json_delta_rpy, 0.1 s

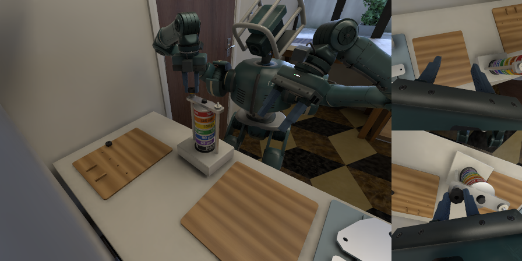R 375 -178 298, 0 1 -100, -33 94 1, 27. L 492 128 321, 47 -34 -81, -59 -81 0, 63. Base. Camera 914 168 573, -69 -43 -59, -50 86 -4

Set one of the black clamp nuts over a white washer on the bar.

{"right": {"position": {"x": 0.0, "y": 0.3, "z": -1.5}, "rotation": {"roll": -0.3, "pitch": -0.4, "yaw": 0.0}, "grip": 0.14}}
